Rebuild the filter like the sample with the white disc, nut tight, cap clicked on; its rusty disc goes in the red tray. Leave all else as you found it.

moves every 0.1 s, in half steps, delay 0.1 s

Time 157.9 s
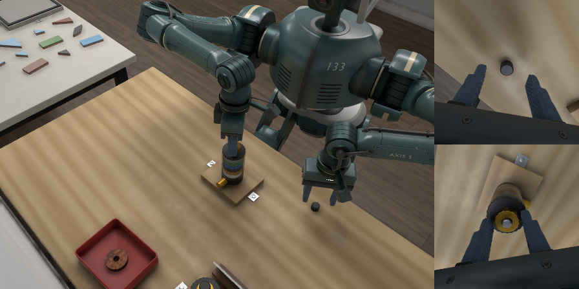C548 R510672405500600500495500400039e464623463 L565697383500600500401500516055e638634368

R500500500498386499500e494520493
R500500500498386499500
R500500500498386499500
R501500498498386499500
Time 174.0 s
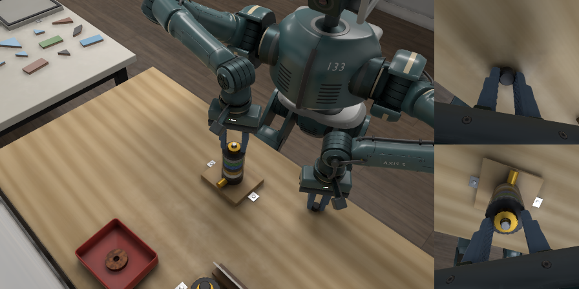C548 R510673405500600500401500514039e468614467 L565705384500600500401500516020e636637367

R500500500498386499500
R500500500497386501500
R500502500497386501500e490524492
R501500498498386499500
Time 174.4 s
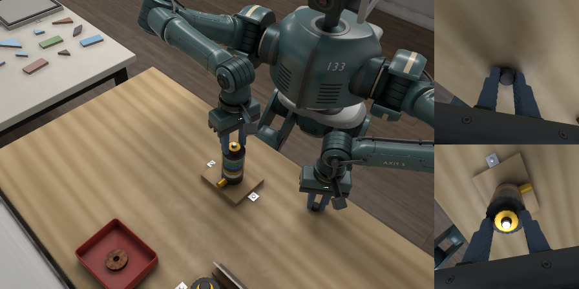C548 R510673405500600500422500437039e465620465 L565705384500600500401500516020e636637367

R501500498498386499500
R500500500498386499500e492522492
R500500500498386499500
R500500500498386499500
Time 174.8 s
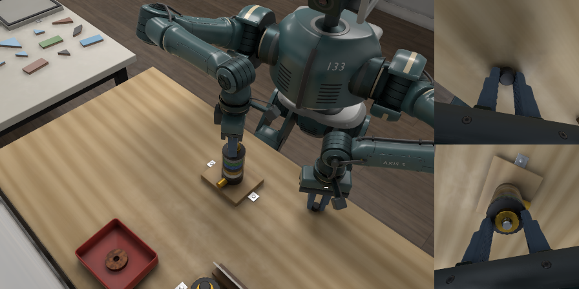C548 R510673405500600500495500400039e463625463 L565705384500600500401500516020e636637367

R498502499498386499500e497522492
R500502500498386499500
R501500498497386501500
R500500500497386501500e497518492
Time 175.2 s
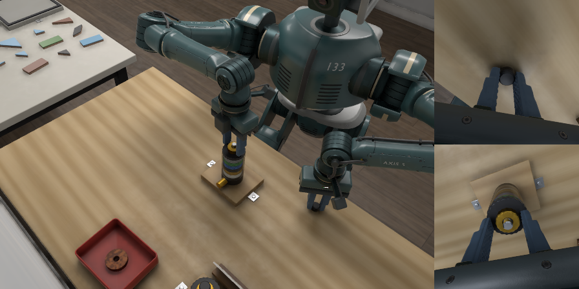C548 R510673405500600500570500429039e462630461 L565705384500600500401500516020e636637367

R500500500498392499500
R500500500498402499500
R501502498500440500500
R500500500500476500500
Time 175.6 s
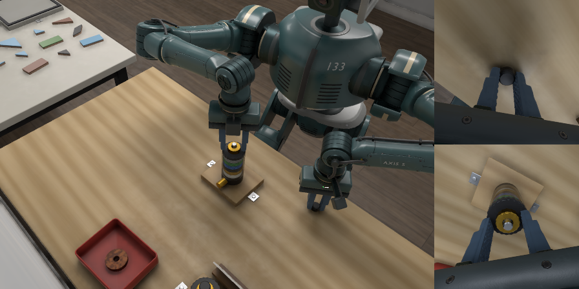C548 R510673405500600500600500499039e461634460 L565705384500600500401500516020e636637367

hold
R500500500500500500461
hold
hold
